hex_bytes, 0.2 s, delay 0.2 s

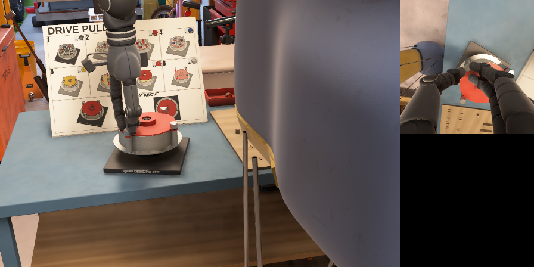R -163 414 968, 1 100 1, -35 -1 94, 5, tips 0 -14 177, 15 13 178, -15 13 178. Camera 534, -1 42 91, 100 2 0

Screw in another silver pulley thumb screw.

7FB7F97F28058037EBF78800800800800800800800800800
